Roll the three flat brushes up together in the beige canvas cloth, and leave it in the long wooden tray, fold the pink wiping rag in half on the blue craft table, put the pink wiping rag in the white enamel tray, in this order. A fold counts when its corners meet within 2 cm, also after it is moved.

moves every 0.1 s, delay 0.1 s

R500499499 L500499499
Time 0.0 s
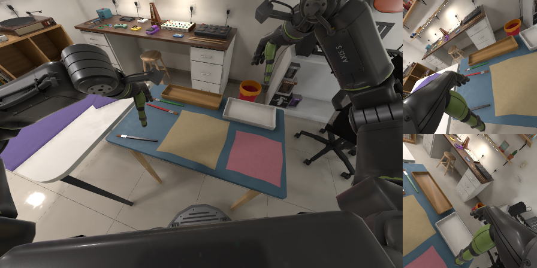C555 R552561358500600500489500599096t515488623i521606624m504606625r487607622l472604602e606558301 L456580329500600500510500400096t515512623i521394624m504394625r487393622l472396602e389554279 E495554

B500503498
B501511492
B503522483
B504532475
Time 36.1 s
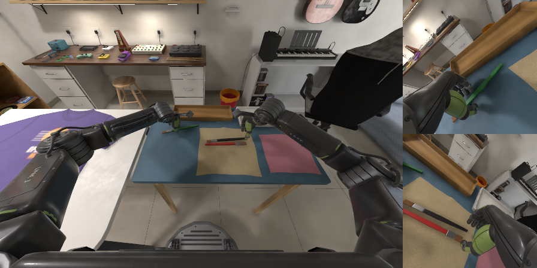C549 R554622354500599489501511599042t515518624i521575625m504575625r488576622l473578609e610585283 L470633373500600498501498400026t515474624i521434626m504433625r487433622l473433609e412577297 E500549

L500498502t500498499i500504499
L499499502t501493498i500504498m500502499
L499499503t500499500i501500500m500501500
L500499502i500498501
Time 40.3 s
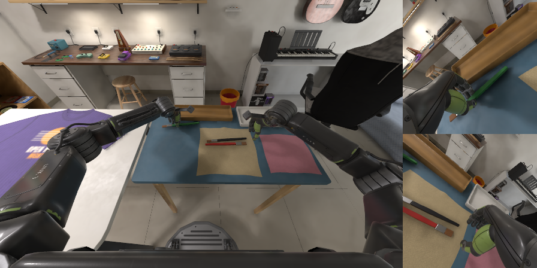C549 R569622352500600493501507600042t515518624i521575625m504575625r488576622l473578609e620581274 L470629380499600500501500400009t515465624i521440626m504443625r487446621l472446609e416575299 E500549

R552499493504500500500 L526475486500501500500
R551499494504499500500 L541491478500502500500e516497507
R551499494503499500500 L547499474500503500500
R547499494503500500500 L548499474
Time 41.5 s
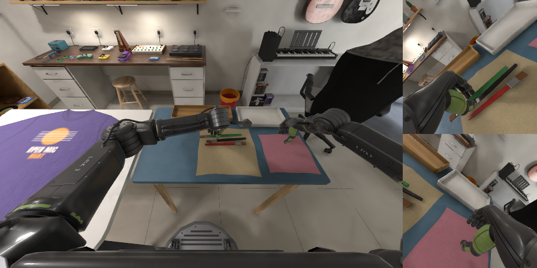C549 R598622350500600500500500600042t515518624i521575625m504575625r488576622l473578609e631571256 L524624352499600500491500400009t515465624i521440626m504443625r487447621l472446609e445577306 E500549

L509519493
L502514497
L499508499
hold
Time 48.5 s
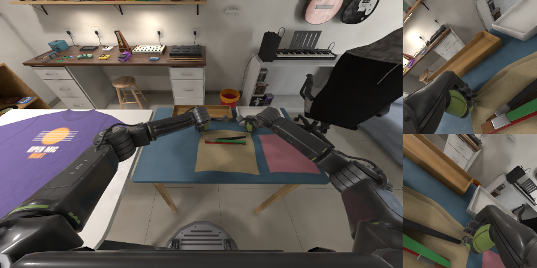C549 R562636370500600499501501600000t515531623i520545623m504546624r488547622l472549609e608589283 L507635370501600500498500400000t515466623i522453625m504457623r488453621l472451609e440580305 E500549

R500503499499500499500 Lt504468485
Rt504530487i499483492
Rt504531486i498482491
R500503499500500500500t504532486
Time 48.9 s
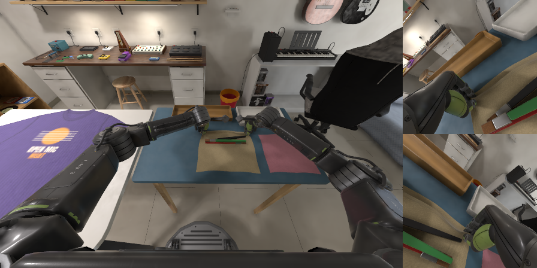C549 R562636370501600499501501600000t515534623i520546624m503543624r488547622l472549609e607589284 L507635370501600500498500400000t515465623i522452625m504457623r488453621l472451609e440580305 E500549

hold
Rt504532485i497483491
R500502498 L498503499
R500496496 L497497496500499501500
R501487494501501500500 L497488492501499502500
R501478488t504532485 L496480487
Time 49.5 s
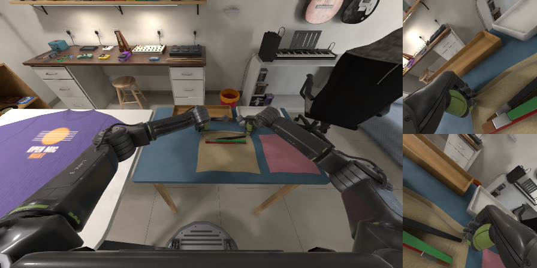C549 R562635369500600499501501600000t516535623i521546624m503543624r488547622l472549609e608589283 L506635370500600499498499400000t516465623i522452625m503457623r488453621l472451609e439580305 E500549

R502476483 L495477483
R501484487 L496484487
R501493495 L497494495
hold
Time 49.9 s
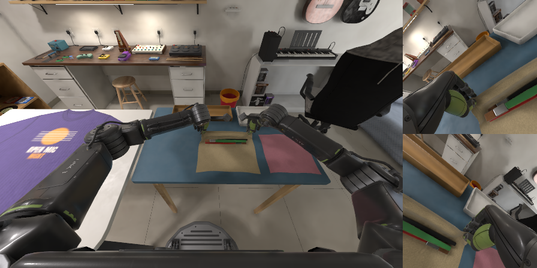C549 R563628364500600500502500600000t516535623i521547625m503543624r488547622l472549609e612586280 L506627364499600501499501400000t516465623i522452625m503457623r488453621l472451609e435578305 E500549

hold
hold
hold
R500498488 L497498488500500500500
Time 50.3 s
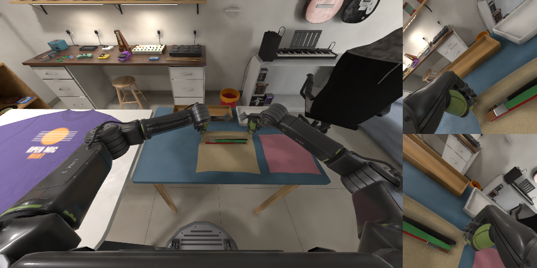C549 R563628363500600500502500600000t516535623i521547625m503543624r488547622l472549609e612586280 L506627364499600501499501400000t516465623i522452625m503457623r488453621l472451609e435578304 E500549

R500498478 L497498478
R500499474 L498500474
R500501476 L498503476499500500500e492501498
R500505479 L498506479e492503497
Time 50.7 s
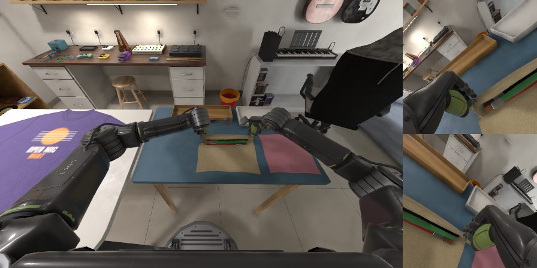C549 R562627356500600500502500600000t516535623i521547625m503543624r488547622l472549609e616586276 L505627357500600501499501400000t516465623i522452625m503457623r488453621l472451609e432579303 E500549

R499507483 L497507483e495505497
R500505490 L498505490500500500500
hold
hold
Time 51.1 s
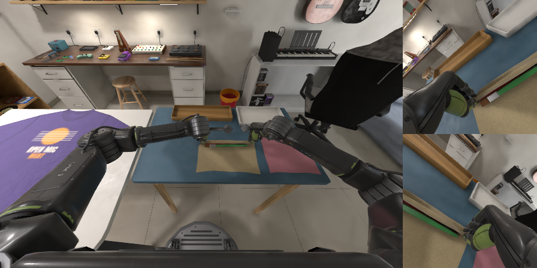C549 R562630349500600500502500600000t516535623i521547625m503543624r488547622l472549609e618586272 L505629350500600501499501400000t516465623i522452625m504457623r488453621l472451609e430581303 E500549

L498500499
R500499499
Rt503528487i498485492m501497497r500502500l500502501 Lt503473488i497516492m501502498r499498501l500498500
Rt501511496i499503500m500510501r499511501l498510502 Lt501489496i499496500m500490502r498486502l498490501
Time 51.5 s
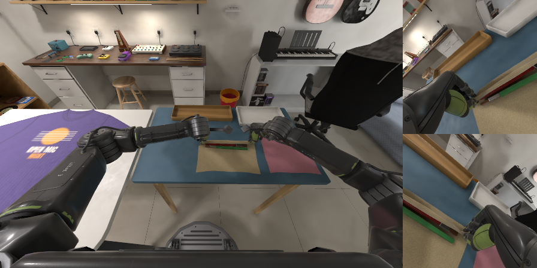C549 R562630349500600500502500600000t516535623i521547625m503543624r488547622l472549609e618586272 L505629350500600500499500400000t516465623i522452625m504457623r488453621l472451609e430581302 E500549

Rt500490501i500518502m500526503r499524500l499521501 Lt500510501i500479502m500474503r499480501l498478501
Rt500482502i500525501m500530504r500524500l500522500 Lt499519502i500478501m500475502r500479500l500476500
Rt500478502i500523499m501520500 Lt499523503i499479499m501483500r501488499l502483499
Rt500488501i500513499m501509499r501508499l501509499 L500499499t499512501m501489500r501491499l502491499
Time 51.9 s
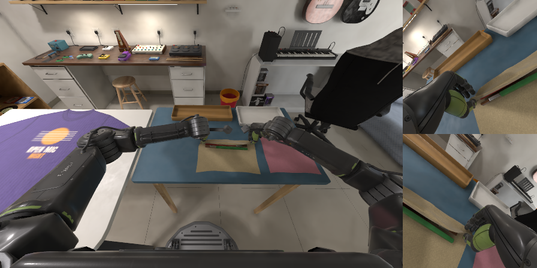C549 R563630349500600500502500600029t515525624i521567626m503570627r487571622l471571610e618586272 L505629350500600500499500400028t515475624i522432627m503433626r487431622l471428610e430581302 E500549

Rt500496500l501505499 Li499495499r501494499
Li500499500m500496500
Lt500499500r500498500
Lt500499500
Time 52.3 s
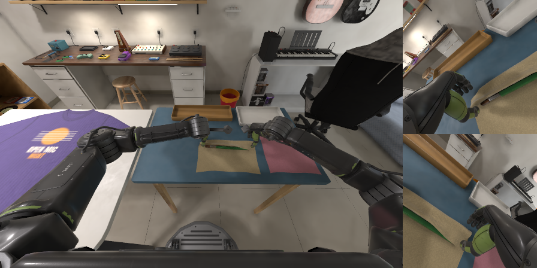C549 R563630349500600500502500600043t515518625i521576625m504575626r488576621l472578609e618586272 L505629350500600500498500400042t515482625i521425625m504425625r487424621l472423609e430581302 E500549

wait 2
R499496499 L499497498
R499493497 L499493496
R499488493 L499488493
R499484488 L499484489
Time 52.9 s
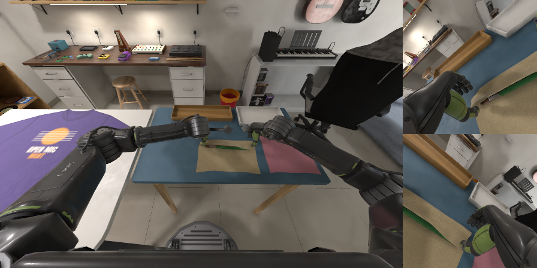C549 R562629349500600500502500600043t515518625i521576625m504575626r488576621l472578609e619586272 L505628349500600500498500400042t515482624i521425625m504425625r487424621l472423609e430580302 E500549

R498485479 L499485480
R497491467500499499500 L498491467
R496498458 L497498457e493506496
R496504454 L497504453e495508496
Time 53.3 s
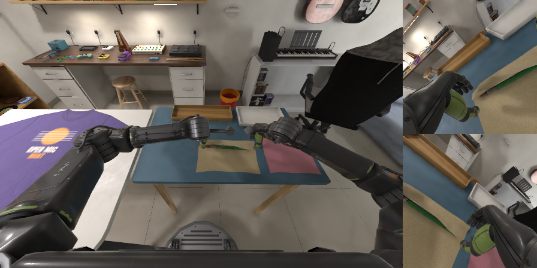C549 R562624340501600500501500600043t515518625i521576625m504575626r488576621l472578609e622583268 L505623340500600501498501400042t515482624i521425625m504425625r487424621l472423609e428580302 E500549

R497511458 L497511457e498511495
R498517466 L498517465
R498515478 L499515478499500500500
R498507490 L499507490
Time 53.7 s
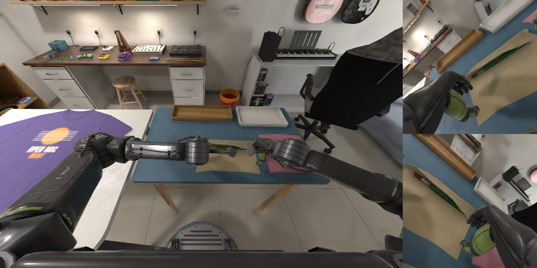C549 R562629322501600500501500600043t515518625i521576625m504575626r488576621l472578609e628581258 L504629322500600501498501400042t515482625i521425625m504425625r487424621l472423609e427586300 E500549

hold
hold
L499499500
R498502500500501500500 L500502502
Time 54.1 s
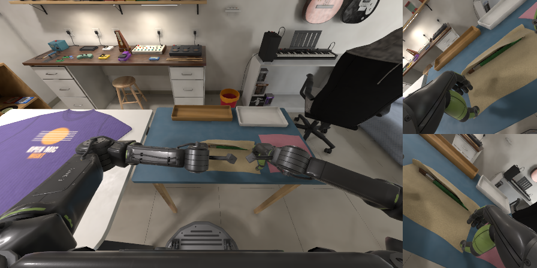C549 R561630320501600500501500600043t515518625i521576625m504575626r488576621l472578609e628581258 L504630321500600500499500400042t515482625i521425625m504425625r487424621l472423609e426586299 E500549

R495507501500502501500 L500507505501501500500
R494512501500502501500 L500511505501502500500
R497513500 L499513502
R498510499 L499511500
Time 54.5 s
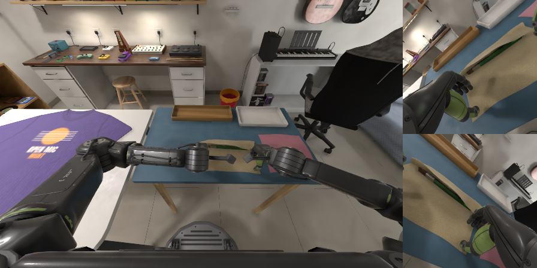C549 R560634321500600500503500600043t515518625i521576625m504575626r488576621l472578609e626585258 L505633323500600501497501400042t515482625i521425625m504425625r487424621l472423609e426588298 E500549

R499506499 L499507499
R499505499t500501500m500501500 L499506499
L499505499t501500500
L498504499499500500500
